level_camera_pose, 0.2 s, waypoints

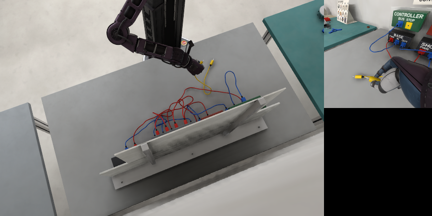R 172 1109 579, 30 78 56, 70 22 -68, 2, tips 14 28 104, 13 48 105, 6 38 53, -8 36 47, -18 34 43. Base. Camera 2058, -2 95 30, 100 2 0
R543777395530578556570522432002t500500500i500500500m500500500r500500500l500500500 B500500500

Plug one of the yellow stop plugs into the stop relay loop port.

R535776389540577550551527418000t504525488i505476487l501499501
